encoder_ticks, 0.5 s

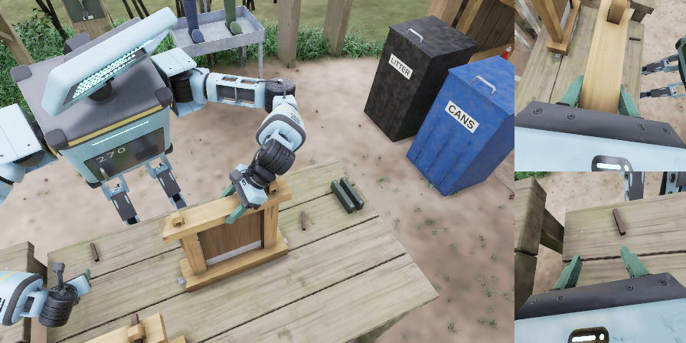R joints 81 60 -81 102 -78 103 -131, 303 -329 69, -71 8 -70, 11 99 0, 71. L joints 117 45 -81 90 -53 77 -59, 521 135 337, -15 -66 -73, -97 22 0, 56. Torso joints 411. Base. Camera 952 -56 1071, -52 35 -78, 58 82 -1
2970,2734,1128,3209,1165,3220,555,71,3384,2560,1131,3073,1446,2923,1381,56,411,0,0,2048

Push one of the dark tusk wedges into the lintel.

2969,2733,1128,3213,1165,3218,559,44,3385,2561,1132,3072,1447,2925,1380,82,411,0,0,2048
